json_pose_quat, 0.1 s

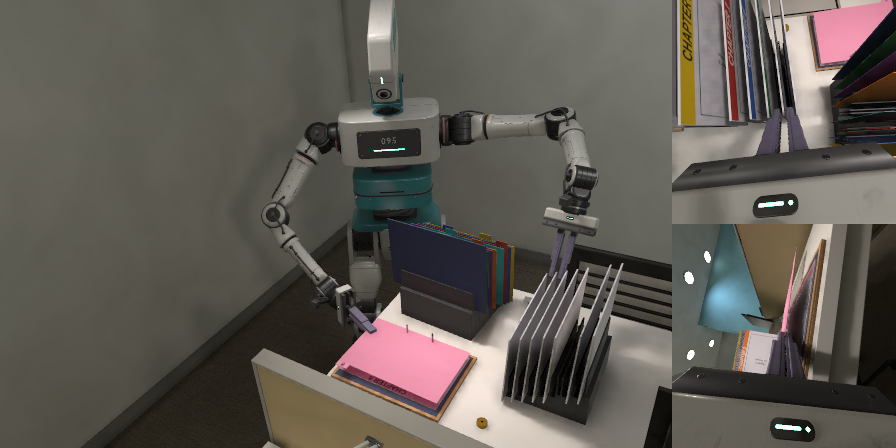R 586 -64 792, 81 59 -2, 1 -4 -100, 0. L 573 444 974, 39 -26 -88, -47 -88 5, 11. Base. Camera 1846 84 1891, -86 -15 -50, -11 99 -11
{"right": {"position": [0.586, -0.064, 0.792], "rotation": [0.619, -0.643, 0.310, -0.328], "gripper": 0.000}, "left": {"position": [0.573, 0.444, 0.974], "rotation": [0.081, 0.944, -0.227, 0.227], "gripper": 0.011}, "base": [0.000, 0.000, 0.000]}

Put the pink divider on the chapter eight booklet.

{"right": {"position": [0.586, -0.064, 0.785], "rotation": [0.616, -0.645, 0.303, -0.335]}, "left": {"position": [0.578, 0.441, 0.963], "rotation": [0.081, 0.943, -0.227, 0.229]}}
